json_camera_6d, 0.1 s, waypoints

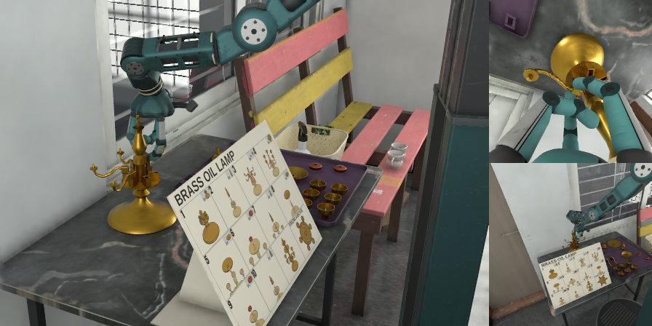R -221 -22 1466, -8 96 28, -40 22 -89, 20, tips 0 28 104, 11 6 151, -11 7 151. Base. Camera 718, 3 -92 -40
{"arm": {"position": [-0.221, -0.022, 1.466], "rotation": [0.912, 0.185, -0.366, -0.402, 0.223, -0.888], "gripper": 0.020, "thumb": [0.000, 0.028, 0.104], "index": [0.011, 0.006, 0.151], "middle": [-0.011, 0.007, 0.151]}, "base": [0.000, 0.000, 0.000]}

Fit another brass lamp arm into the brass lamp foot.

{"arm": {"position": [-0.221, -0.009, 1.472], "rotation": [0.912, 0.190, -0.363, -0.400, 0.214, -0.891], "gripper": 0.004, "thumb": [0.000, 0.029, 0.104], "index": [-0.006, -0.003, 0.139], "middle": [0.006, -0.003, 0.140]}, "base": [0.000, 0.000, 0.000]}
